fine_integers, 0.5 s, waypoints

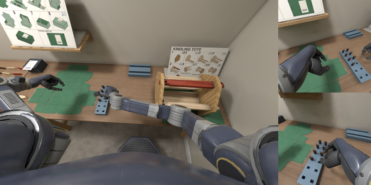R 417 259 980, 0 58 -82, 100 1 1, 8, tips 15 30 124, 16 63 125, 7 43 74, -10 40 66, -21 39 59. L 415 515 1071, 0 -50 -87, -100 0 0, 9, tips 15 -30 125, 15 -63 126, 6 -44 75, -10 -40 66, -22 -39 60. Base. Head 4 60. Camera 100 7 1604, 50 3 -87, 6 -100 0
41689,25859,97974,-18560,-18842,-5962,812,1521,3027,12441,1562,6333,12518,654,4346,7444,-995,4046,6630,-2119,3890,5939,41546,51534,107103,19282,-19280,5162,851,1498,-2997,12458,1539,-6332,12566,617,-4364,7483,-980,-3989,6639,-2152,-3908,6017,0,0,0,612,10481

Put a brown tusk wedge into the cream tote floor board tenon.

41438,32284,92328,-18428,-18547,-6212,727,1524,3058,12443,1554,6338,12517,646,4352,7370,-998,4051,6647,-2095,3900,5855,41537,51518,107091,19272,-19275,5173,856,1503,-3010,12458,1523,-6367,12571,608,-4345,7517,-980,-3990,6650,-2133,-3917,6016,-8,11,4,584,10469
